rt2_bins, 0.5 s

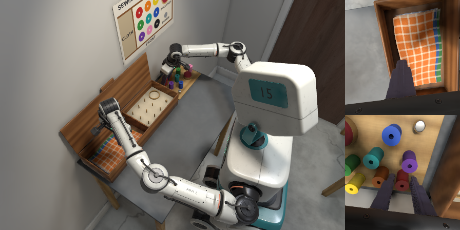R 572 -409 38, 25 -6 -97, 24 97 0, 35. L 591 95 131, 0 0 -100, 97 -24 0, 0. Base. Camera 200 529 1107, 19 -55 -81, -94 -34 1

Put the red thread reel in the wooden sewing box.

0 128 128 128 128 128 128 192 128 128 128 128 128 128 255 128 128 128
